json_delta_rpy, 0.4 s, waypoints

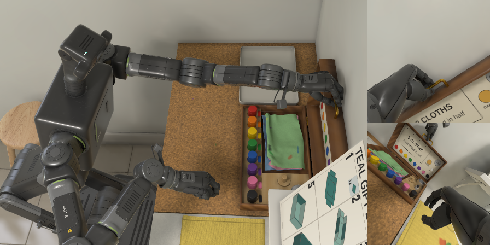R 491 -183 147, 31 4 -95, 92 24 31, 25, tips 15 27 125, 24 66 126, 6 67 125, -10 40 66, -22 39 60. L 852 104 299, 62 6 -79, -78 -8 -62, 0, tips 15 -39 125, 25 -54 127, 6 -53 127, -10 -40 66, -21 -39 60. Base. Camera 679 -944 1433, -19 61 -77, 98 19 -8

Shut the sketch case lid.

{"right": {"position": {"x": -0.1, "y": 0.0, "z": 0.0}, "thumb": {"thumb_x": 0.1, "thumb_y": 0.1, "thumb_z": 0.0}, "index": {"index_x": 0.0, "index_y": 0.1, "index_z": 0.0}, "middle": {"middle_x": 0.0, "middle_y": 0.1, "middle_z": 0.0}, "little": {"little_x": 0.2, "little_y": -0.1, "little_z": 0.0}}, "left": {"position": {"x": -0.2, "y": -0.2, "z": 0.0}, "thumb": {"thumb_x": 1.9, "thumb_y": -17.8, "thumb_z": -7.5}, "index": {"index_x": -3.0, "index_y": 9.2, "index_z": -4.5}, "middle": {"middle_x": -1.0, "middle_y": 6.9, "middle_z": -5.2}, "ring": {"ring_x": 0.0, "ring_y": 0.0, "ring_z": -3.0}, "little": {"little_x": 0.0, "little_y": 0.0, "little_z": -3.0}}, "base": {"forward": -0.2, "left": -0.1, "turn_left": 0.0}}
